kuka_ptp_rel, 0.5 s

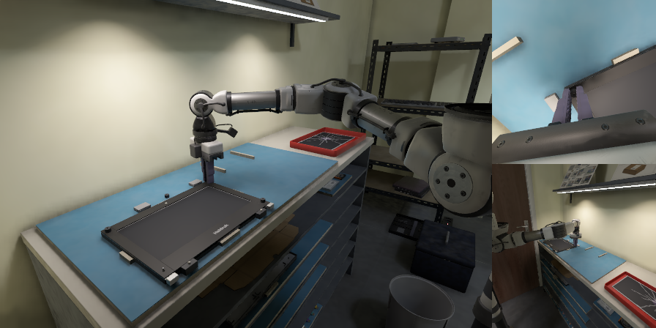R joints 45 102 -95 77 -77 88 142, 839 -64 42, 0 0 -100, -94 35 0, 11. Torso joints 576. Base. Camera 345 513 376, 49 -79 -36, -85 -52 -2

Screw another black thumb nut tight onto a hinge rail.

PTP_REL {A1 -0.21, A2 0.33, A3 -0.51, A4 -0.29, A5 0.48, A6 -0.28, A7 7.62}
GRIP(26.0)
